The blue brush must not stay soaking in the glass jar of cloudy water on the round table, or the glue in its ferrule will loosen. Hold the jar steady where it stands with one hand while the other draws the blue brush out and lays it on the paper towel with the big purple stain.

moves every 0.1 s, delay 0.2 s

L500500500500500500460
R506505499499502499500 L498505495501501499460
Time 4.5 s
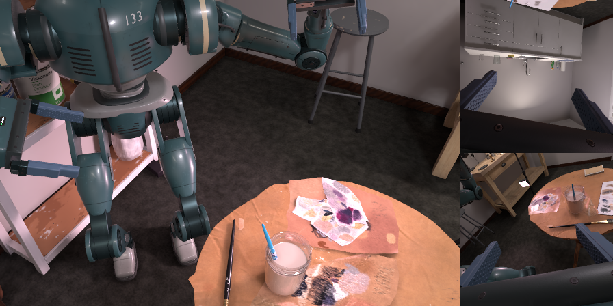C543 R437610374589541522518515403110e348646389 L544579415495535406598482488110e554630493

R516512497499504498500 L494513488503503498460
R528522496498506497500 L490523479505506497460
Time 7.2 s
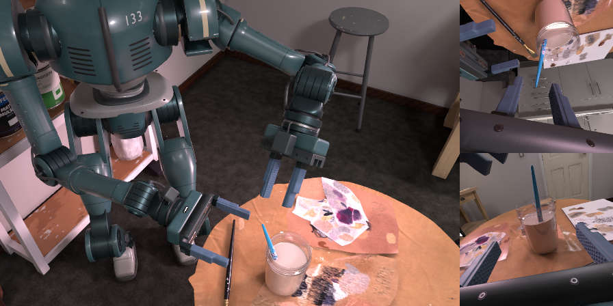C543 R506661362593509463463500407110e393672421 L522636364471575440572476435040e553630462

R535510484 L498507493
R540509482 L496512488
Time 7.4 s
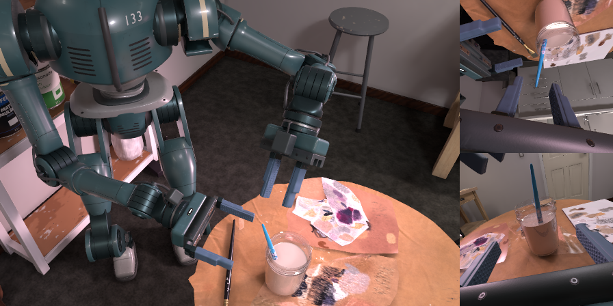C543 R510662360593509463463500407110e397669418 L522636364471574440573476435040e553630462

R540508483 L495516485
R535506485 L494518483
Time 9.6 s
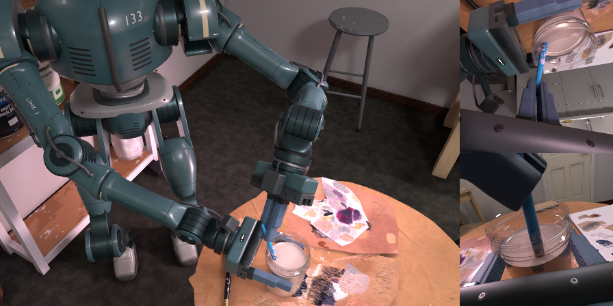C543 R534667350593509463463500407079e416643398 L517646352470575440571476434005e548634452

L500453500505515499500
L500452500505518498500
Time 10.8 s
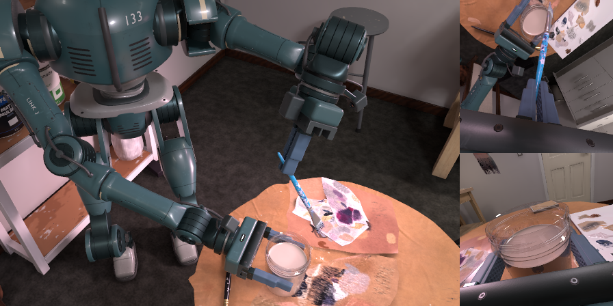C543 R534667350593508463463500407079e416643398 L525615365471588462513464408005e551613446

L521516532497514486500
L522518533497514486500
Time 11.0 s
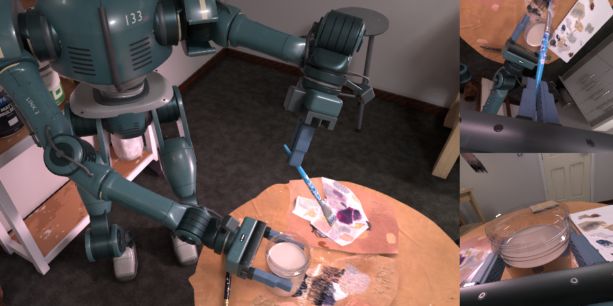C543 R534667350593508463463500407079e416643398 L529617371476590463499461408005e555612453

L523521533497514487500
L523524534497515487500
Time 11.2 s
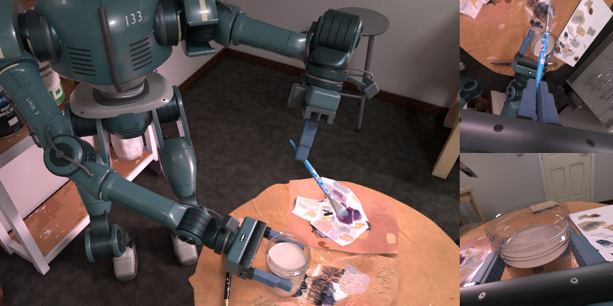C543 R534667350593509463463500407079e416643398 L534620378482591462486460410005e557613462

L523527534497515487500
L523529534497514486500
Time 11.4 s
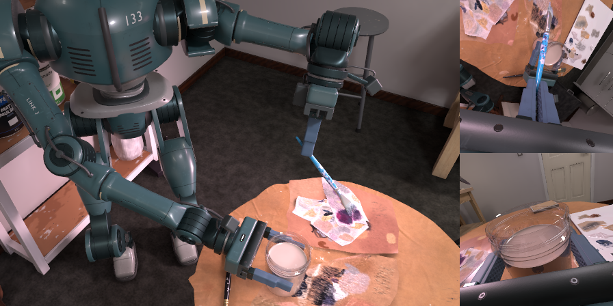C543 R534667350593508463463500407079e416643398 L538625385487591462473460413005e559612472

L523530534497514486500
L522531534496514486500
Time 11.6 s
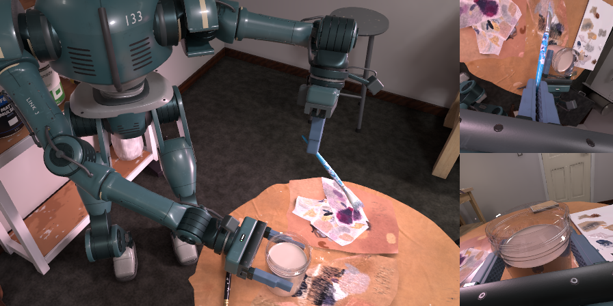C543 R534667350593508463463500407079e416643398 L543631392492592461460461417005e560610484

L521533532496515486500
L520534531497515486500
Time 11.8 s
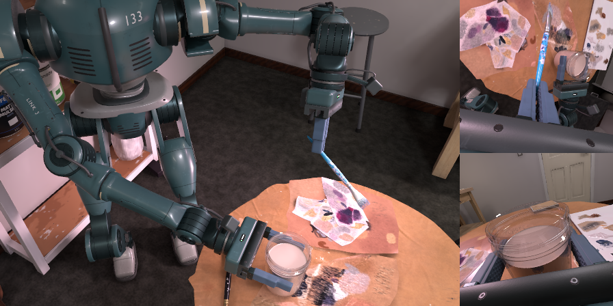C543 R534667350593508463463500407079e416643398 L548637399498591459448464423005e559603497

L519534528497514487500
L518533527496514487500
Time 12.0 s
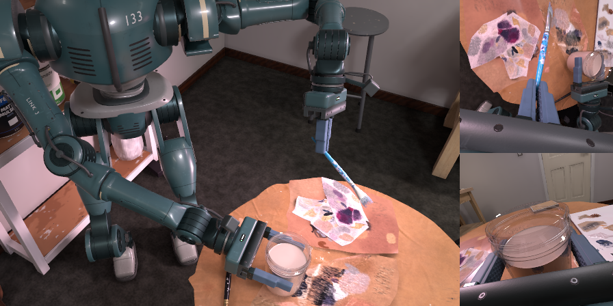C543 R534667350593508463463500407079e416643398 L552644406503590457436468430005e556594506

L517533524496514486500
L515532521496514486500
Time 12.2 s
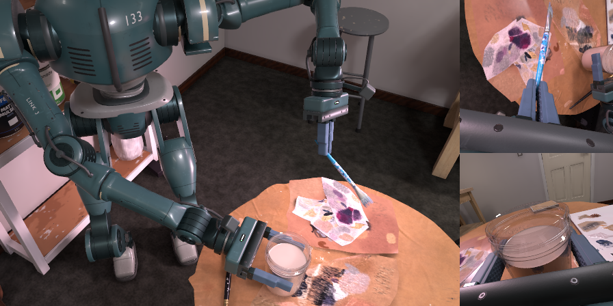C543 R534667350593508463463500407079e416643398 L556651412507589455427474437005e553588512

L513531517496514486500
L510529515496514487500
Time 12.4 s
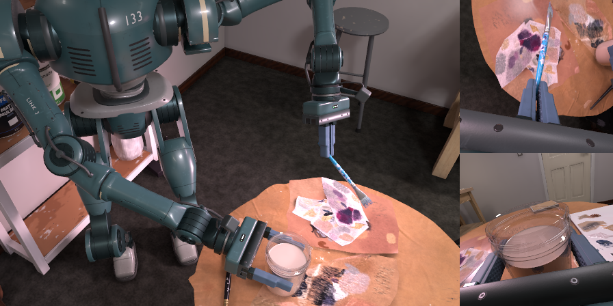C543 R534667350593508463463500407079e416643398 L559658417511587451418480446005e551584514

L507524511497513488500
L505519507497510490500
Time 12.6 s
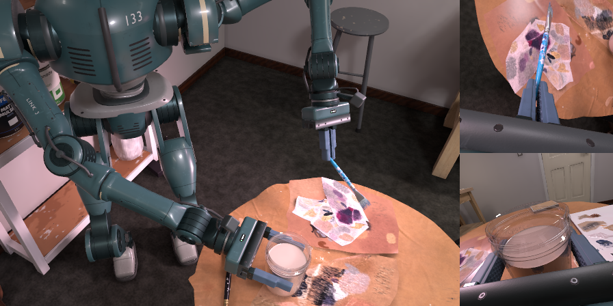C543 R534667350593508463463500407079e416643398 L562665420515584448411488455005e550583515

L503516503498507493500
L502514502499504496500
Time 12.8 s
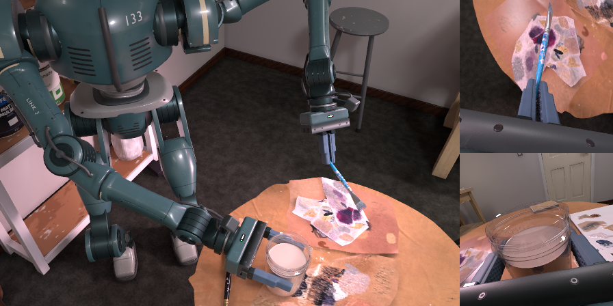C543 R534667350593509463463500407079e416643398 L563670423517582445407495464005e550583515

L501509501
hold
